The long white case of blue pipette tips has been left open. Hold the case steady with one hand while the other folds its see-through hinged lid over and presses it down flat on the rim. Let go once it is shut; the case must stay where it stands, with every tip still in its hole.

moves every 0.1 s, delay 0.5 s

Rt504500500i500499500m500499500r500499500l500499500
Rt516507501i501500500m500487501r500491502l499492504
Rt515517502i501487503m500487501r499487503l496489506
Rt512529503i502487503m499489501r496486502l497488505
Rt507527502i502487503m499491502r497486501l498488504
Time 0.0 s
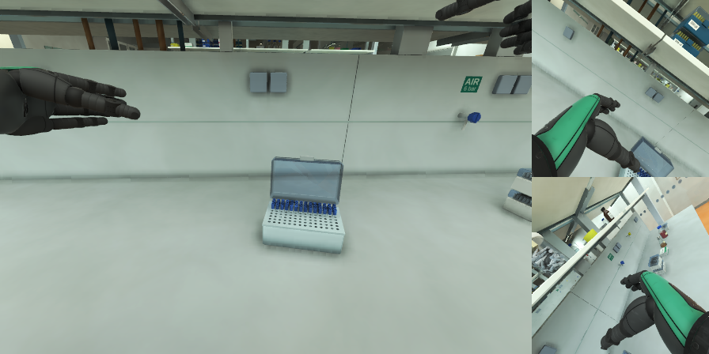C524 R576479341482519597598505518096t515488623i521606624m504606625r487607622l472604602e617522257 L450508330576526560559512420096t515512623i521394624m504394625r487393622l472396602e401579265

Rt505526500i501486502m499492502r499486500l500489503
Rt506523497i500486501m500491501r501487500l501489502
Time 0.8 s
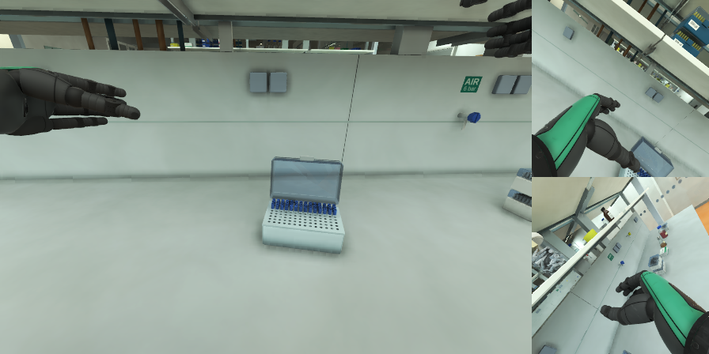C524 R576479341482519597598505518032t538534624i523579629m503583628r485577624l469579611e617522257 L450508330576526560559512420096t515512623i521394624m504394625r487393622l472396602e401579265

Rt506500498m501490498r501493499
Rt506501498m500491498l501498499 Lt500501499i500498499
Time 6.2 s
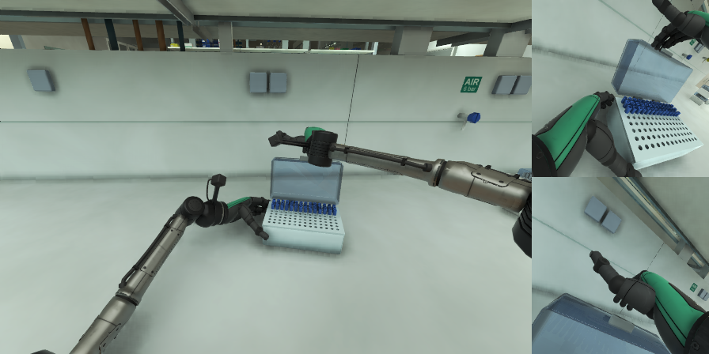C524 R533550409502575566521435573000t605563562i521557625m504557625r488557622l473571609e580531292 L506589375587548487485500401096t515526615i521381616m504380617r487380613l471383593e437585278

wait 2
R498508498498500500500t501498499l505501499e500499499 L500500500t500498502i500503503m500504503r500504503l500502502
R496516496497500500500e500500499 Lt500495503i500505504m500506504r500506504l500504503
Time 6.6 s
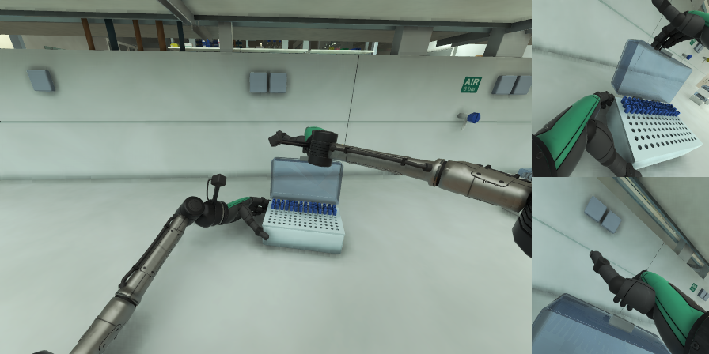C524 R533550409502575566521435573000t605563561i521557625m504557625r488557622l473571609e580530292 L506589375587548487485500401096t515526615i521381616m504380617r487380613l471383593e437585278

R497517495498500500500 Lt500496503i500507504m500506504r500506504l500504503
R499514494l505500499 Lt500498500i500504501m500501499r500506504l500506505
R499508491499500500500t501499499 Lt500495502i500505502m500500499
R498502489 Lt500494502r500503501
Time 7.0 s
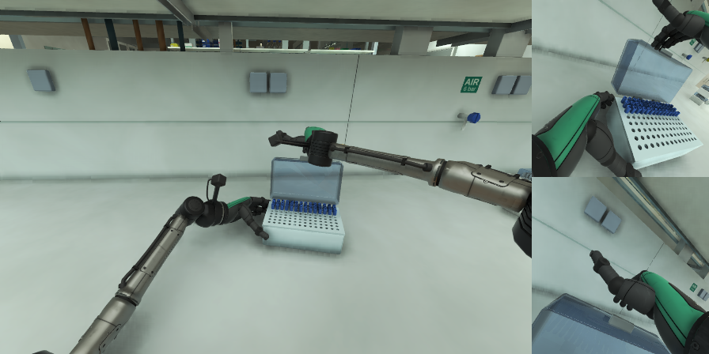C524 R533552409502576565521436574000t605563560i521557625m504557625r488557622l473571609e580530292 L506589375587548487485500401096t515525615i521381616m504381618r487380614l472384593e437585278

R497493485t502498499 Lt500493503i500505502m500501500r500502501l500503502
R497487481501500500500t502498499 Lt501493503i500507503m500503501r500503501
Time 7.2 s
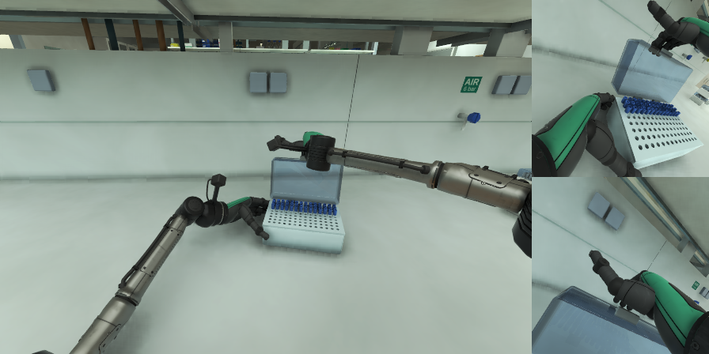C524 R532556408502577564521437575000t606561560i521557625m504557625r488557622l473571609e580531292 L506589375587548487485500401096t515524616i521383618m504385621r487385617l472387596e437585278

R495486473503500500500t502498499i499498500 Lt501493503i500508503l500502501
R495488466505500499500t502497499i499499500e517494491 Lr500504501
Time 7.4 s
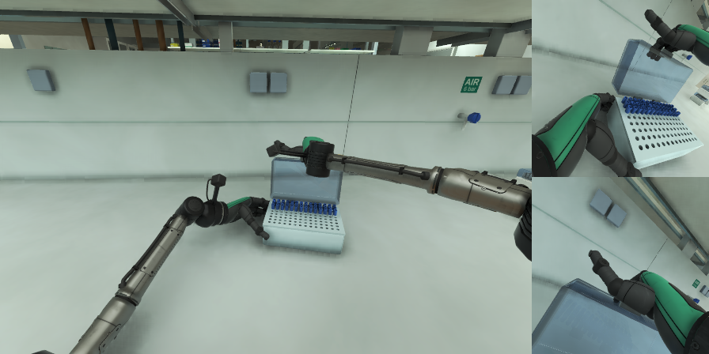C524 R532558405502577564521437575000t607561559i521557625m504557625r488557622l473571609e581532291 L506589375587548487485500401096t515523617i521384618m504385620r487388619l471391599e437585278

R494493461506501499500t502497499e517494490 Li499507503m500502501
R493499459506501499500e515497491
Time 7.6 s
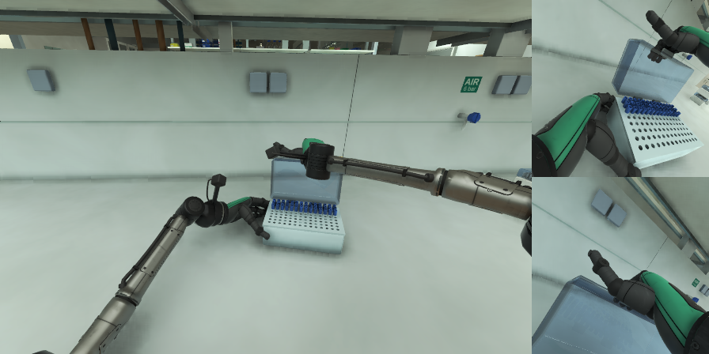C524 R531557403502577564521437575000t607560559i521558625m504557625r488557622l473571609e583531290 L506589375587548487485500401096t515521618i521384618m504385620r487388619l472392600e437585277

R492506458506501499500
R492511460506501499500t501499499
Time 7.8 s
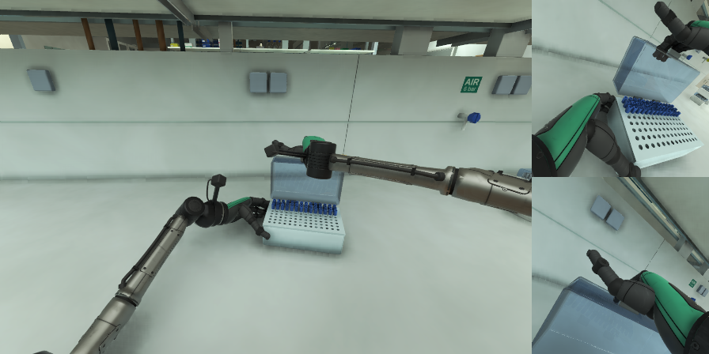C524 R530554397502576566521436574000t609559558i521557625m504557625r488558622l473571609e587530289 L506589375587548487485501401096t515520618i521385619m504387621r487389620l472393601e437585277

R493517464505501499500
R495521468504501499500e504507499
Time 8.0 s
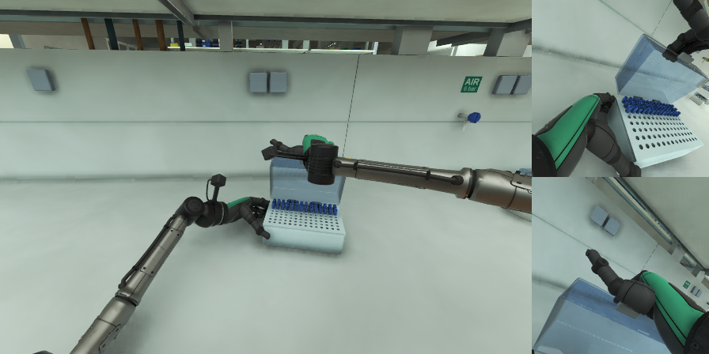C524 R529552389503572569521432570000t610557558i520556625m504557625r488558622l473571609e590528286 L506589375587548487485501401096t515520619i521385619m504387621r487389620l472394601e437585278

R496522474503500499500t500501500e501505500
R496521479502500499500t500501500 Lt500496501i500508504m500504501
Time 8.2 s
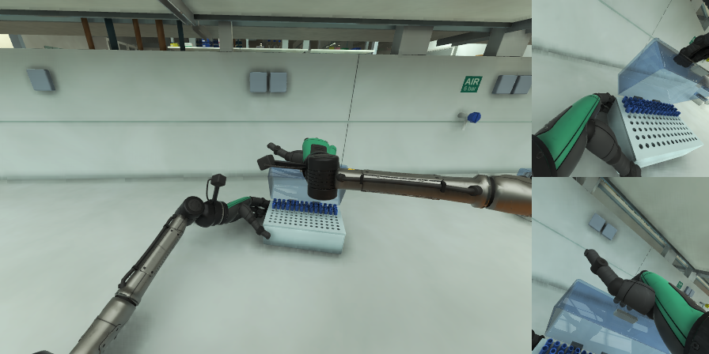C524 R527552380504569573521428567000t611556557i520556625m504557625r488558622l473571609e594529285 L506589375587548487485501401096t515519619i521385618m504386621r487390620l472394601e437585278

R497518485
R498515490 L500499500499500500500
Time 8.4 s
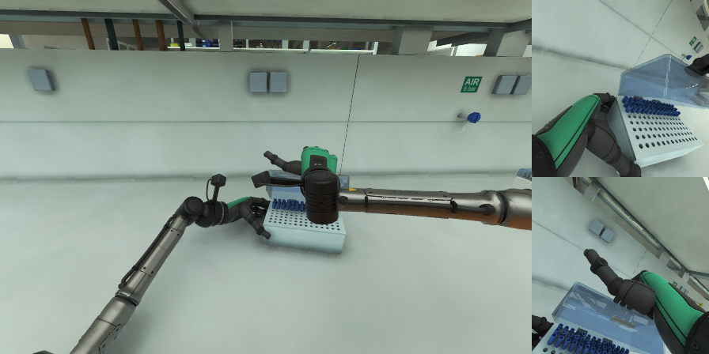C524 R525557370505565576521425563000t611556557i520556625m504557625r488558622l473571609e595531284 L506589375587548487485501401096t515518619i521385618m504386621r487390620l472394601e437585278

R499511494500500500500
R499509496
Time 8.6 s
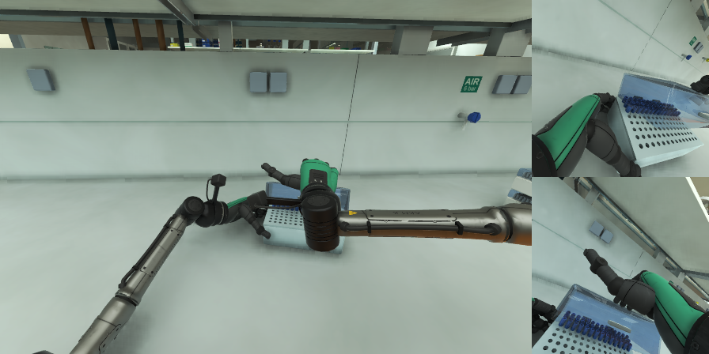C524 R525561365505563578520423561000t611556557i520556625m504557625r488558622l473571609e596532284 L506589375587548487485501401096t515518619i521384618m504386621r487390620l472394601e437585278

R499505498 Lt500497501r501502501
Rm500498500
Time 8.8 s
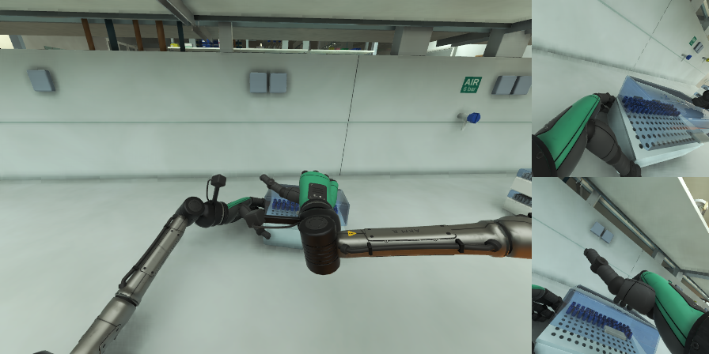C524 R524564363506562578520423560000t611556557i520556625m504557625r488558622l473571609e595534284 L506589375587548487485501401096t515518619i521384619m504386621r487390620l472394601e437585278

hold
Rr500499499 Lm499504501r501503501
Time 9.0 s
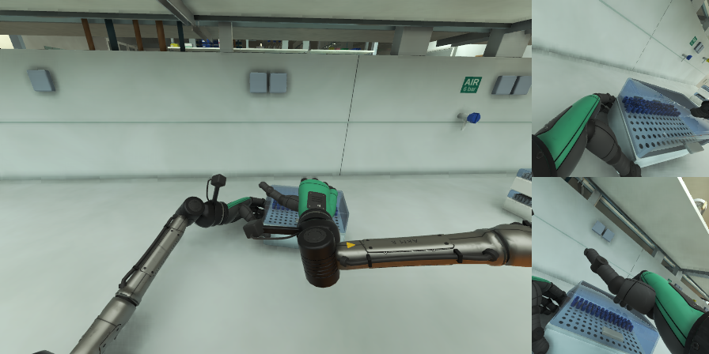C524 R524567361506562578520423560000t611556557i520556625m504557625r488558622l473571609e595536285 L506589375587547487485500401096t515519619i521384619m504387621r487390620l472394601e437585278

R500502501m500498500 Lt499497501i500507503m499503501r500503501
R501495500 Lt500499500i500502501m500501500r500501500
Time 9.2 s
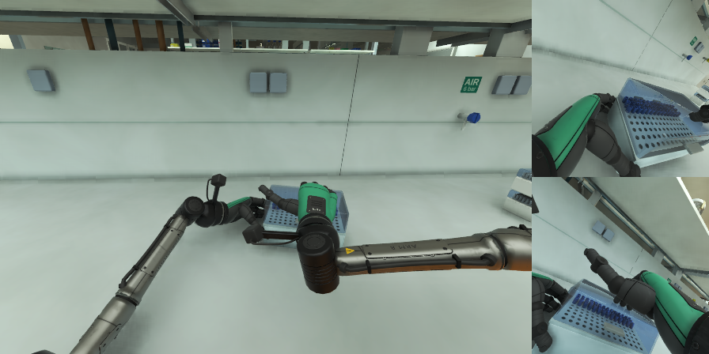C524 R524568361506562578520422560000t611556557i520556625m504559625r488558622l473571609e595536285 L506589375587548487485500401096t514518619i521384619m504386621r487390620l472394601e437585278

R501486500 Lt500501500i500499500m500499500r500499500
R502475498e503489496 Lt500501499i500499499m500498499r500498499l500498499
R503470496t500501500e505485494 L499499499t499502499i500499499m500498498r500497499l500497498
R505469493e507485492 L494498500t503503498i500498498m500497497r500497498l500497498
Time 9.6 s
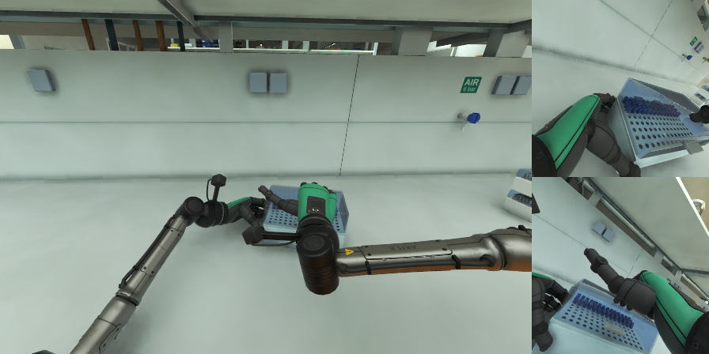C524 R524568361506562578520423560000t611556557i520556625m504559626r488557621l473571609e595536285 L506589375587547487485500401096t514519619i521384619m504386621r487391620l472394601e437585278

R506469490 L487496502t506506497i500495496m500495496r500493495l500494495
R508471488t501499499 L476491504500500502500t501510494i500492493m500491493r500487490l500490492
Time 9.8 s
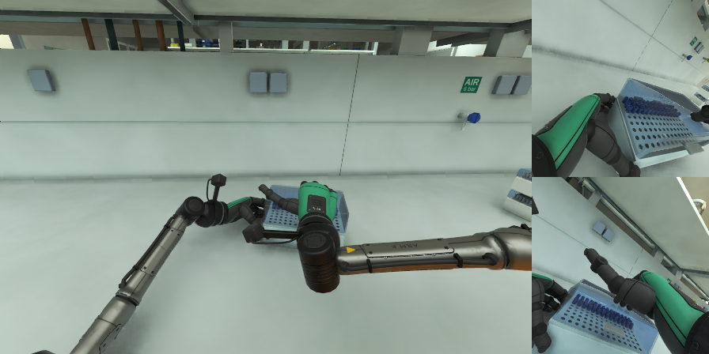C524 R524564361506563578520423560000t611556557i520556625m504557626r488557621l473571609e596535284 L506589375587547487485500401096t514520619i521382618m504385621r487390620l472394601e437585278

R509472487 L466483506501500504500t498508494m500492494
R511474485 L460476506501500505500t497505496i500497497r500492494l499492493
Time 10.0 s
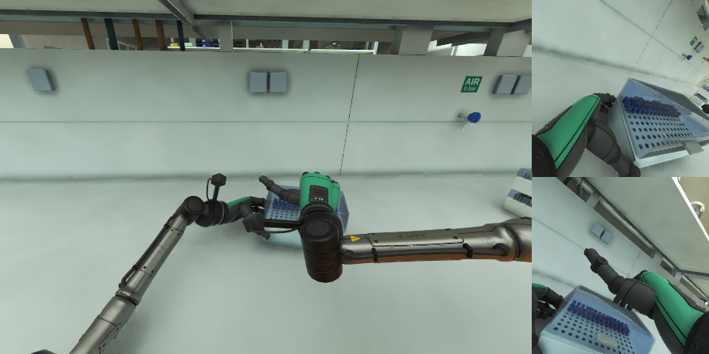C524 R525559360506562578520423560000t611557557i520556625m504557626r488557621l473571609e597532283 L506589375587547487485500401096t514521618i521382617m504384620r487389620l472392600e437585278

R512477483 L458470506501500505500
R511481484e512493486 L462469506501500506500
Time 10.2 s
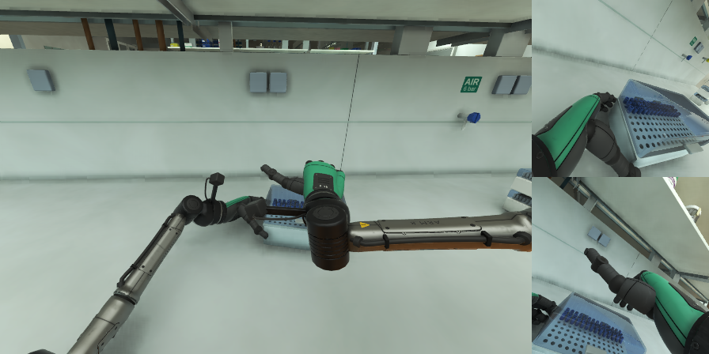C524 R526552358506562578520423560000t611557557i520556625m504557626r488557621l473571609e599529281 L503588376587548487485500401096t516524617i521380616m504382618r487386618l472389598e436585278

R509486487e509495489 L470472505501500506500
R505493493e505498494 L484483502
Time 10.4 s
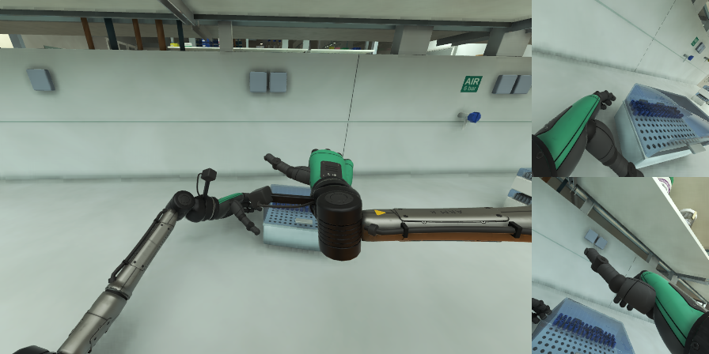C524 R528546355506562578520423560000t612557556i520556625m504557626r488557621l473571609e602527278 L496585377586550487485500401096t516531613i521375611m504376613r487377611l472383592e433582279

R502498498e500497498 L495494501
Re500500500
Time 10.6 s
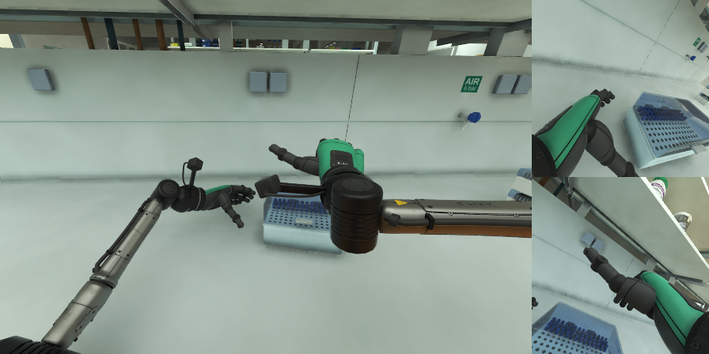C524 R531540350506562578520423560000t612556556i520556625m504557626r488557621l473571609e605526275 L484577379583554488485500401096t515532611i521374611m504374612r487374609l471380589e429578280

hold
Rt500501500
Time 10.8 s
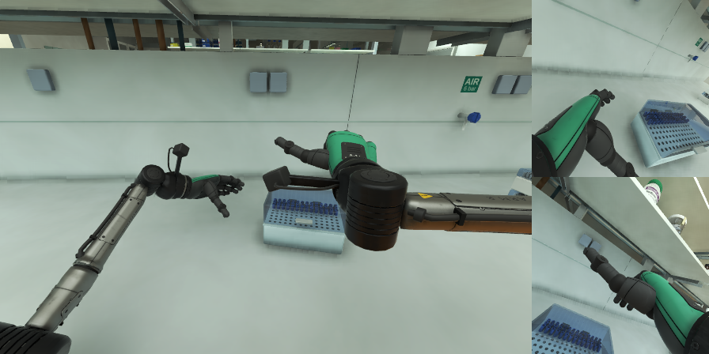C524 R533537348506562578520423560000t612556556i520556625m504557626r488557621l473571609e607525273 L479572380581558488485500401096t515532611i521374611m504374612r487374609l471380589e426574282

hold
hold
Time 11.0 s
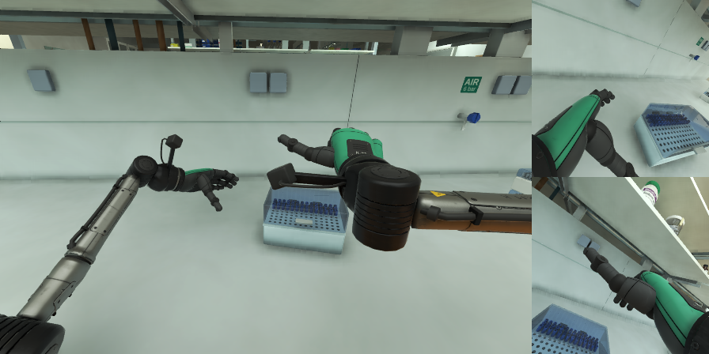C524 R533537348506562578520423560000t612556556i520556625m504557626r488557621l473571609e608525272 L478572380581558488485500401096t515532611i521374611m504374612r487374609l471380589e425573283

Rt501498500
hold
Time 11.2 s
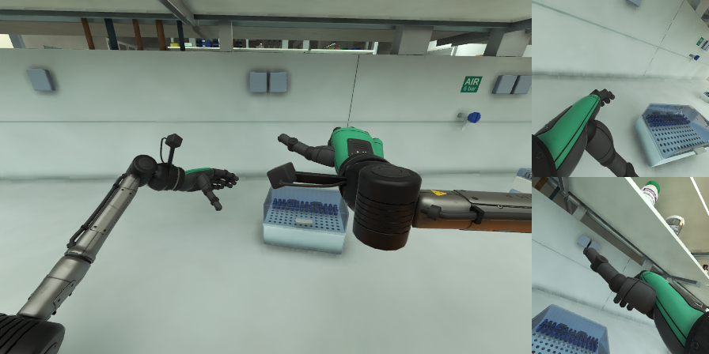C524 R533537348506563578520423561000t612556556i520556625m504557626r488557621l473571609e608525272 L478571380581558488485500401096t515532611i521374611m504374612r487374609l471380589e426573282

Rt501497500
hold
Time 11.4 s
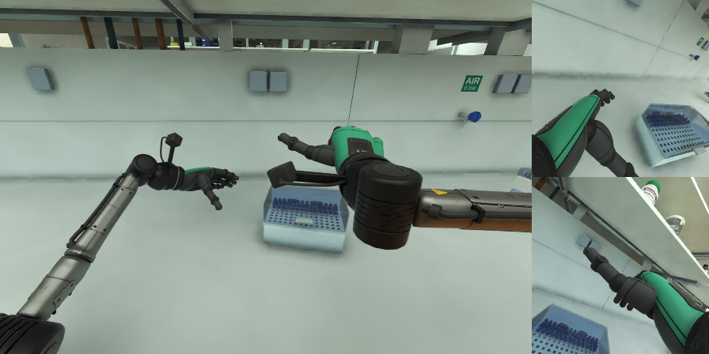C524 R533537348506562578520423560000t612557556i520556625m504557626r488557621l473571609e608525272 L478571380581558488485500401096t515532611i521374611m504374612r487374609l471380589e425572283

hold
Rt500500499
